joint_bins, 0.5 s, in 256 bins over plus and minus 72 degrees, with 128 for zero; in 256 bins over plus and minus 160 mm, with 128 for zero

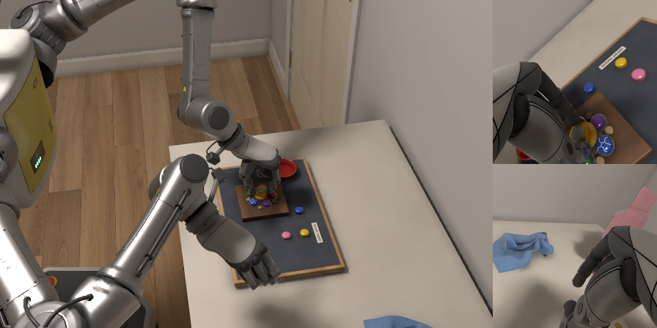R joints 59 70 -45 125 -144 104 -79, 606 -312 161, 35 -5 -93, 67 -68 29, 9, tips 17 32 122, 18 69 124, 7 47 80, -11 44 71. L joints 117 32 -130 121 47 -51 136, 603 14 66, 0 0 -100, -100 -5 0, 12, tips 15 -30 134, 16 -69 136, 7 -48 67, -11 -46 60. Torso joints 634. Base. Camera 607 -1010 1082, -3 74 -68, 100 2 -2

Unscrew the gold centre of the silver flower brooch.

128 128 128 128 128 128 128 23 128 128 128 128 128 128 128 128 128 128 128 128 116 145 132 124 99 157 84 46 127 133 128 128 122 128 128 128 128 128 128 128 128 128 128 128
